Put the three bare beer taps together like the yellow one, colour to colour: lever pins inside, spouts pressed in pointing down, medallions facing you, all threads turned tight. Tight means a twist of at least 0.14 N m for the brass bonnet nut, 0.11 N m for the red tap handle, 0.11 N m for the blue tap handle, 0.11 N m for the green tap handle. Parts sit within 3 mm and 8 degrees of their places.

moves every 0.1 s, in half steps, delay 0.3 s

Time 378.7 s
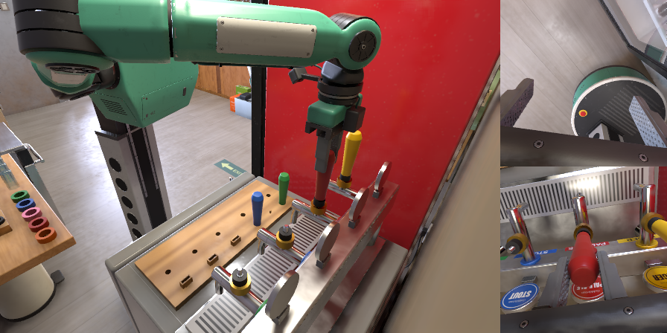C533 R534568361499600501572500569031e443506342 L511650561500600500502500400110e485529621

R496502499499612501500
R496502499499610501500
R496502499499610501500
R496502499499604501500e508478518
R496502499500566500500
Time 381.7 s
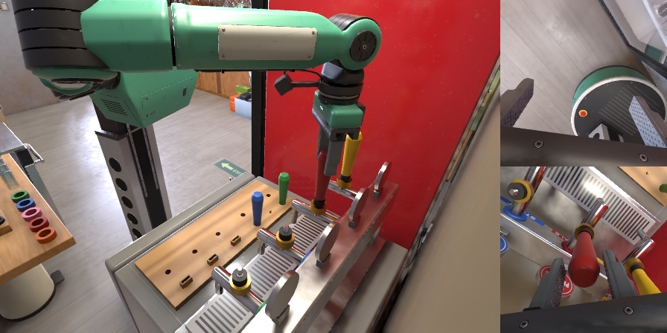C533 R534569360499600500482499598043e443510341 L511650561500600500502500400110e485529622

R497500500501390501500e503510500
R496498499501388499500
R497496500501388499500
R496498499501390501500
R497500500501390501500
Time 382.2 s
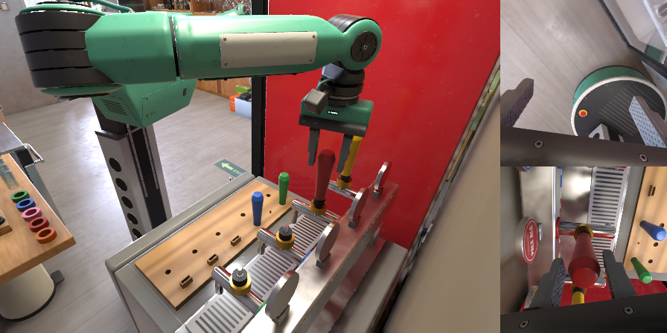C533 R534569360499600500406499534043e443514339 L511650561500600500502500400110e485529621

R497500500500388500500e507510501
R496498499500396500500
R496498499501434501500
hold
hold
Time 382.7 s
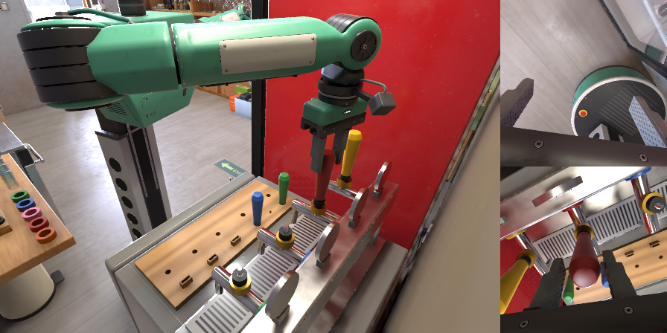C533 R534568360499600500423500436043e443517338 L511650561500600500502500400110e485529622

R497498500499500499460
R497498500499500499460
R496498499500500500460
R496498499500500500490
R496498499500508500490
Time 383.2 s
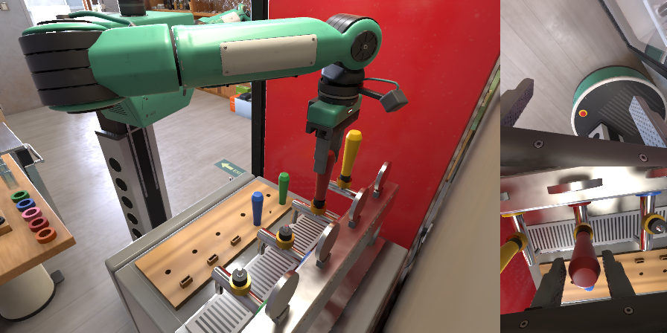C533 R534568360499600500437500422032e444518338 L511650561500600500502500400110e485529621

R496500499500548500490
R496500499500588500500
R496502499500608500500e503488506
R496502499500612500500
R496502499497610500500
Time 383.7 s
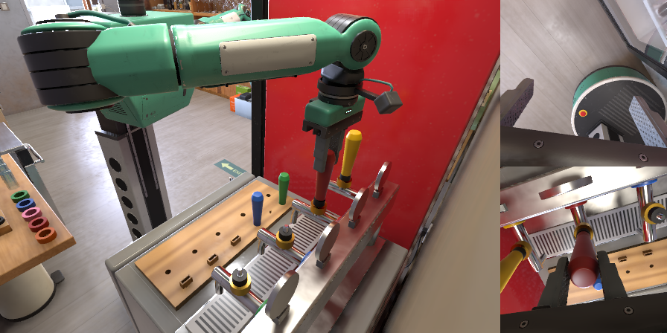C533 R534569360499600501420500440031e443518338 L511650561500600500502500400110e485529622

R497504497499610501500
R497504497499612501500e505488507
R496504499499612501500
R496504499497612500500
R496504499499612499500
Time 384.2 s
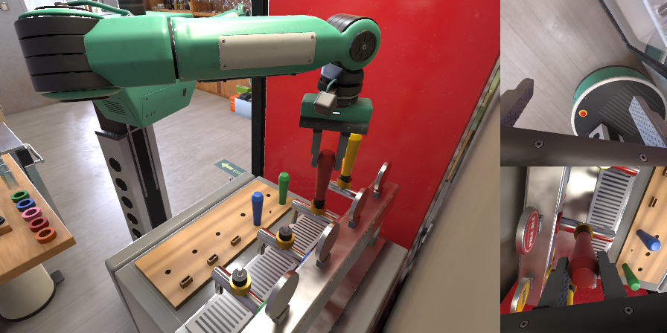C533 R534569360499600501408499538031e443515339 L511650561500600500502500400110e485529622

R496504499499610499500e503484508
R497504497500610500500
R497504497499612501500
R497504500497612500500
R496504499497612500500e505482510
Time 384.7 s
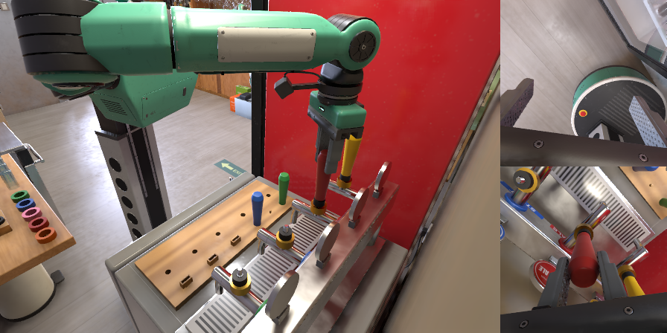C533 R534569360499600501486499599031e443511340 L511650561500600500502500400110e485529621

R496504499497610500500
R497504497497610500500
R497502497497612500500
R496502499499612501500e506480514
R496502499499612501500
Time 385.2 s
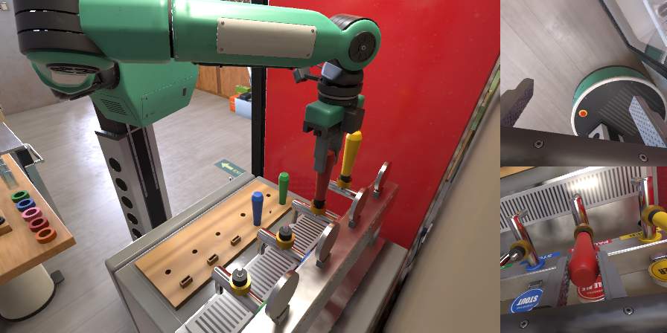C533 R534569361499600501579500561031e443506342 L511650561500600500502500400110e485529621

R496502499499610501500
R496502499499610501500
R496502499499612501500
R496502499499604501500e508478518
R496502499500564500500
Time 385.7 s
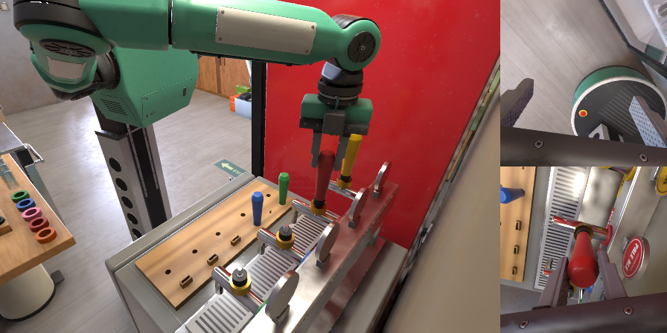C533 R534569360499600501593501463031e443501344 L511650561500600500502500400110e485529621

R496502499500524500500
hold
hold
R496502499500498500512
hold
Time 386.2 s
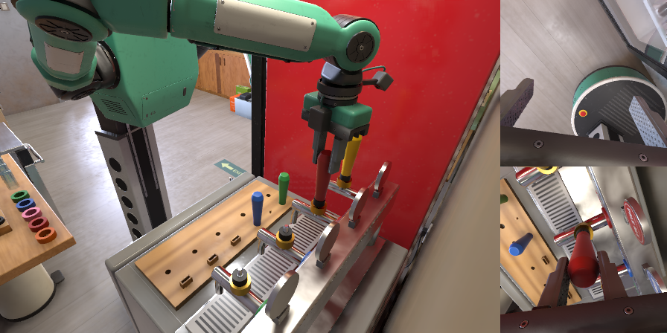C533 R534569360499600501554501416031e443497347 L511650562500600500502500400110e485529621

R499500499
hold
R497498500500492500500
R497498500500454500500
R496498499500412500500
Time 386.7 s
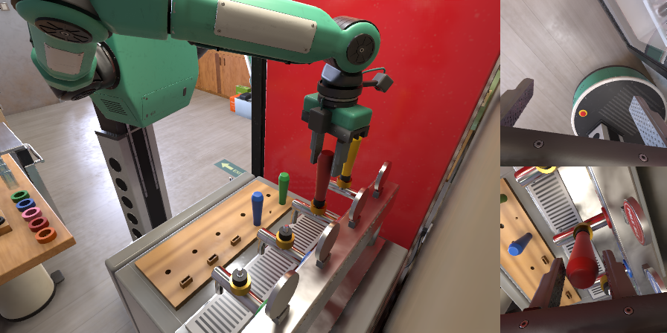C533 R534570360499600501555502416043e443497347 L511650561500600500502500400110e485529621

R496498499501394501500
R496498499501390501500
R497498500500388500500
R497498500500388500500
R497498500501388501500e504518496
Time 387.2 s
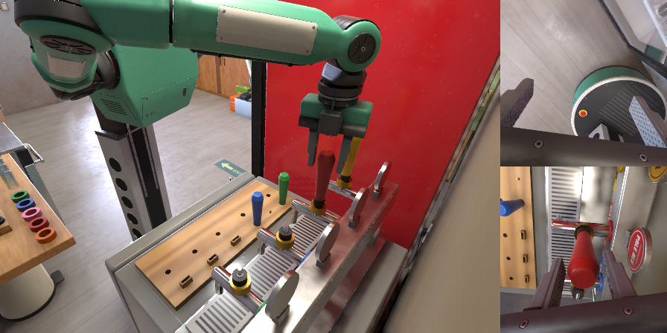C533 R534569360498600501594502466043e443501345 L511650561500600500502500400110e485529621

R496498499503388500500
R496500499501390499500
R496498499500390500500
R497498500500388500500
R499498499501388501500e504514498
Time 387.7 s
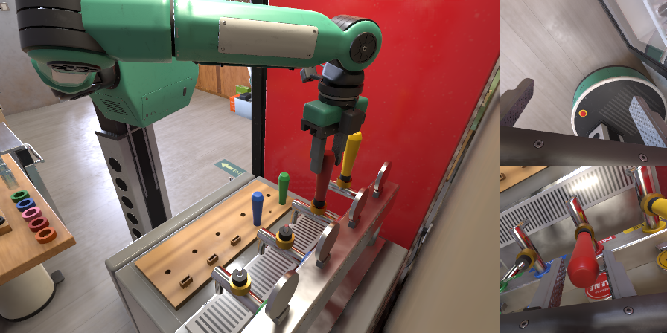C533 R534569360498600501576501565043e443506342 L511650561500600500502500400110e485529621

R497498500501390501500
R497498500503388500500
R496500499503388500500
R496498499500390500500
R497498500500388500500e503510500
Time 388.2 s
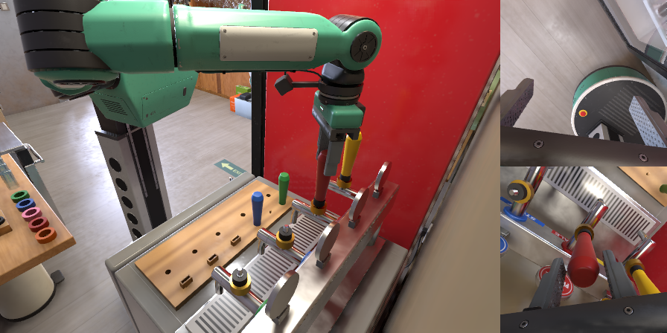C533 R534569360498600500482499598043e443510341 L511650561500600500502500400110e485529621

R497498500503388500500
R499496499503388500500
R497498497500390500500
R496500499500390500500
R497498500501388501500e504508501
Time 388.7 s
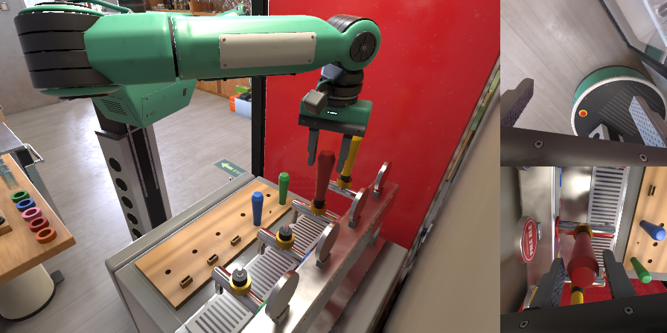C533 R534569360499600501406499534043e443514339 L511650562500600500502500400110e485529622

R497498500501388501500
R497498500500396500500
R496500499500436500500
R496498499500478500500
hold
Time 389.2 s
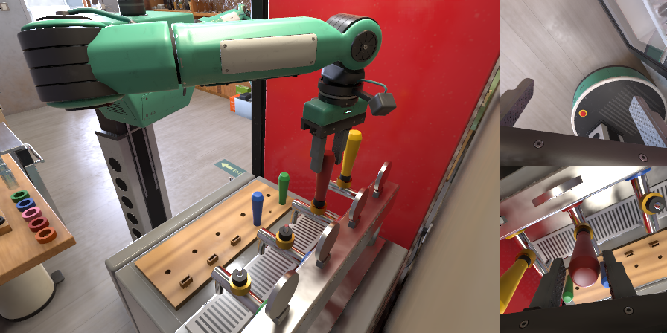C533 R534569360499600501423500436043e443517339 L511650561500600500502500400110e485529621

R497498500500500500460
R497498500500500500460
R499498499501500499460
R497498497501500499490
R497498500500508500490
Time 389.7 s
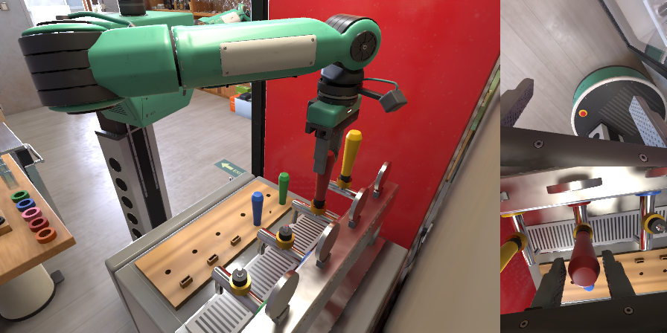C533 R534569360499600500437500423032e444518338 L511650561500600500502500400110e485529621

R497500500500546500490
R497500500499588499500
R496502499499608499500e502488504
R496502499499612499500
R497504497500612500500
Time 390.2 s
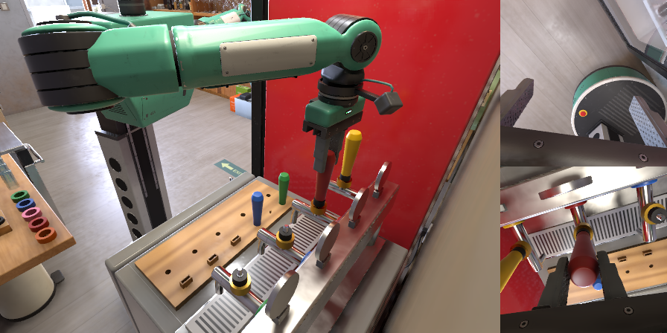C533 R534569360499600501420500440031e443518338 L511650561500600500502500400110e485529621

R497504497500610500500
R497504497497610500500e506486508
R496504499497612500500
R496504499499612499500
R497504497500610500500
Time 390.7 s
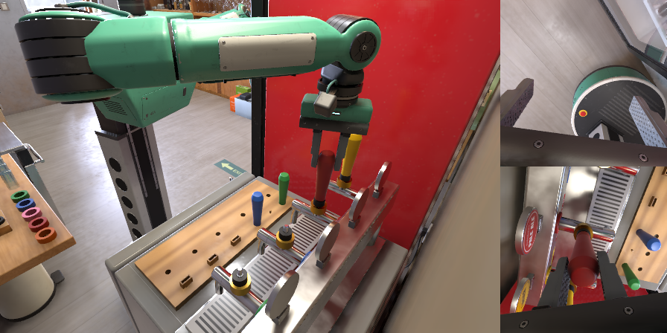C533 R534569360499600501407499538031e443515339 L511650562500600500502500400110e485529621

R497504497500612500500e506486508
R496504499497612500500
R496504499497610500500
R496504499497610500500
R496504499497612500500e505484510
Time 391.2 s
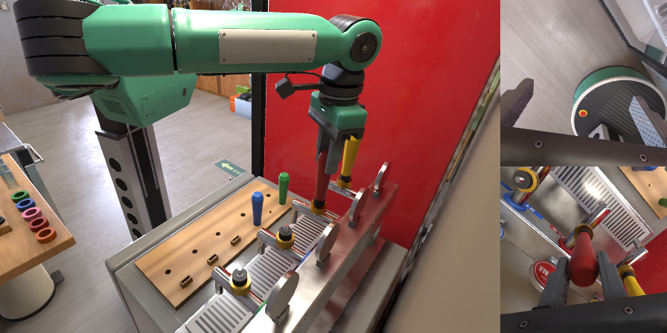C533 R534569360499600501487499599031e443511340 L511650561500600500502500400110e485529621

R496504499497612500500
R496504499497612500500
R496504499499612501500e506484511
R497504497499612501500
R496504499499610501500
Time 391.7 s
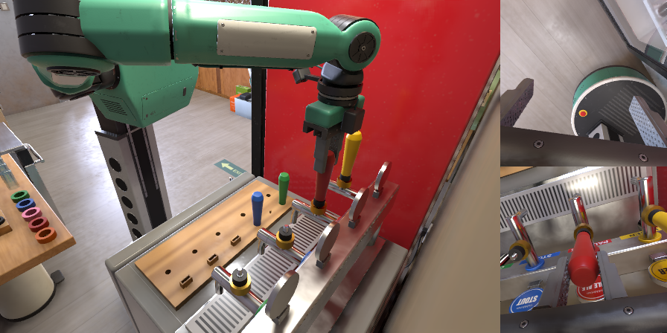C533 R534569360499600501579500561031e443507342 L511650561500600500502500400110e485529621

R494504497499610501500e506480514
R496504499499612501500
R496504499499612501500
R496502499499604501500
R496502499500564500500
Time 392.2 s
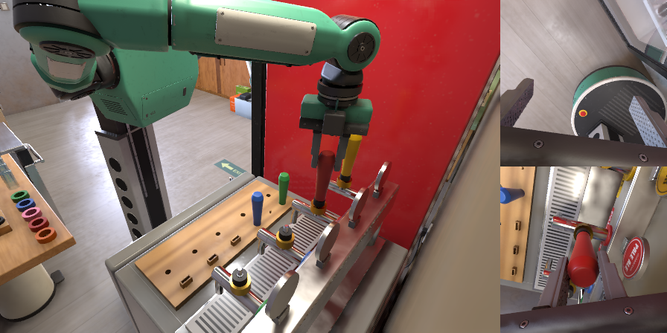C533 R534569360499600501593501463031e443502344 L511650561500600500502500400110e485529621

R496502499500522500500
hold
hold
R496502499500500500512
hold
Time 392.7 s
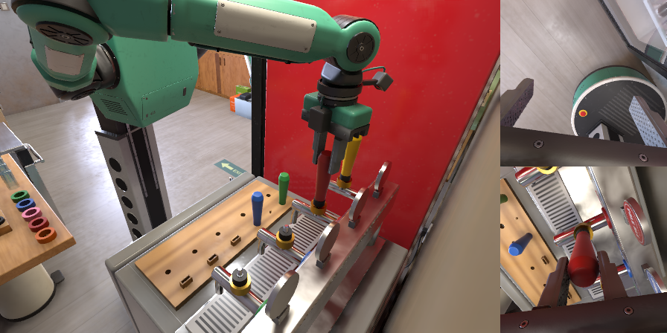C533 R534569360499600501555501416031e443498346 L511650561500600500502500400110e485529621

hold
hold
R497498500500474500500
R497498500500430500500
R497498500501400501500
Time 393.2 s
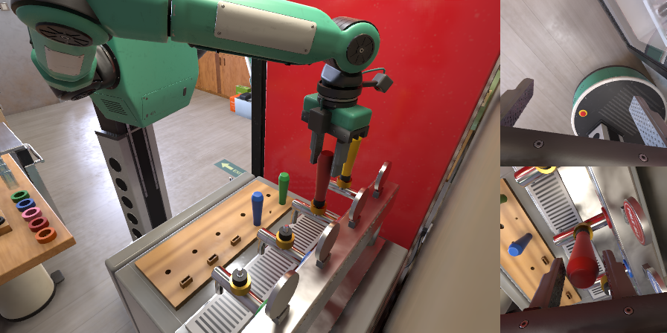C533 R534570360499600501555501416043e443498346 L511650561500600500502500400110e485529621

R496500499501390501500
R497500497500388500500e503518494
R496498499500388500500
R497496500500388500500
R497498500501390501500
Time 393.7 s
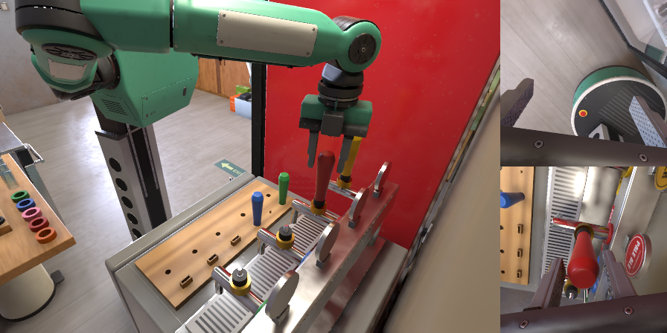C533 R534570360498600501597502477043e443502344 L511650561500600500502500400110e485529621

R497500500501390501500
R496500499503388500500
R496498499501388499500e500512494
R496498499500388500500
R497496500500390500500
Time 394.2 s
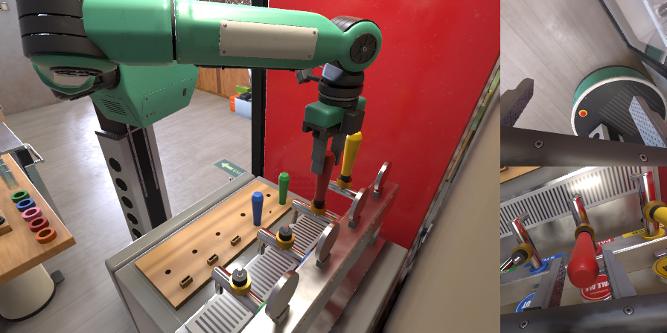C533 R534569360498600500569501572043e443507342 L511650561500600500502500400110e485529622

R497498500501390501500
R499498499501388501500
R499498499503388500500
R496500499503390500500
R496498499500390500500e501510499
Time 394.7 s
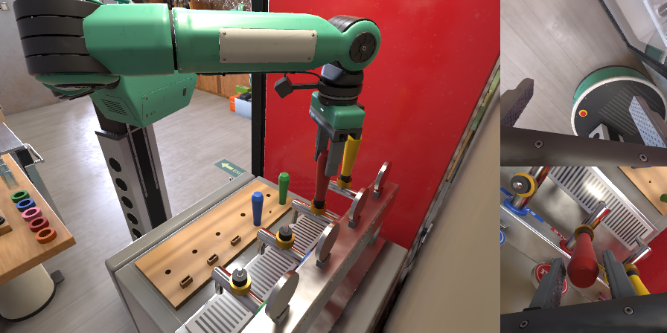C533 R534569360498600500472499596043e443511340 L511650561500600500502500400110e485529621

R497498500500388500500
R497498500501388501500
R496500499501388501500
R497498497503390500500e503508500
R497498500503390500500
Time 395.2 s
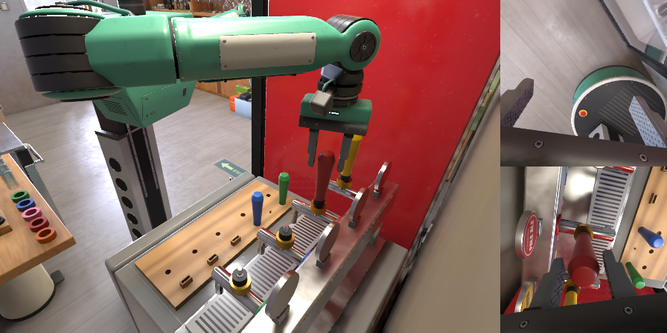C533 R534569360499600500403499524043e443515339 L511650561500600500502500400110e485529621

R497498500500388500500
R497498500500414500500
R496498499500458500500
hold
hold
